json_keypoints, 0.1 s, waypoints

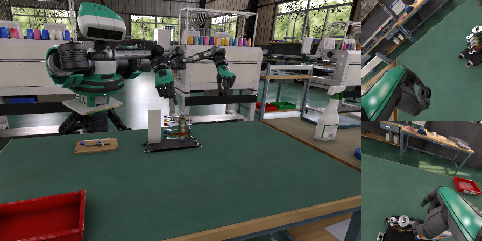R 592 -47 207, 27 22 -94, 62 -79 -1, 26, tips 15 18 124, 15 76 125, 6 44 75, -10 40 66, -22 40 60. L 667 259 204, 0 0 -100, -81 59 0, 15, tips 15 -27 124, 16 -68 125, 7 -45 63, -10 -43 56, -22 -42 51. Base. Camera 1130 -818 428, -52 79 -31, 83 56 3
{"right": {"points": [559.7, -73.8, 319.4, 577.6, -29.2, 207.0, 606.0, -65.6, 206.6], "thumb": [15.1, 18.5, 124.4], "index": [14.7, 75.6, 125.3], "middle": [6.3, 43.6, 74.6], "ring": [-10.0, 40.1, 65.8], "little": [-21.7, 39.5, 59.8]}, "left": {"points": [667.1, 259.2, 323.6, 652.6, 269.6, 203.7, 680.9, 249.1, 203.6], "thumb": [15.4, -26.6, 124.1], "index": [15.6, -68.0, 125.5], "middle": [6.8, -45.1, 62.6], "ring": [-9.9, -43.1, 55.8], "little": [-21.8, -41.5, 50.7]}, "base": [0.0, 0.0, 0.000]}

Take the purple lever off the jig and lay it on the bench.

{"right": {"points": [579.0, -48.8, 291.5, 597.1, -2.9, 179.7, 625.9, -39.8, 178.9], "thumb": [15.1, 17.7, 124.4], "index": [14.5, 75.8, 125.3], "middle": [7.0, 43.7, 74.3], "ring": [-10.0, 40.1, 65.6], "little": [-21.5, 39.6, 59.8]}, "left": {"points": [666.5, 259.4, 323.5, 658.4, 265.6, 203.5, 674.7, 253.9, 203.4], "thumb": [15.9, -40.1, 120.2], "index": [16.9, -54.9, 121.9], "middle": [6.8, -45.1, 62.5], "ring": [-10.0, -43.3, 55.8], "little": [-21.1, -40.6, 51.2]}, "base": [-0.1, -0.2, 0.000]}
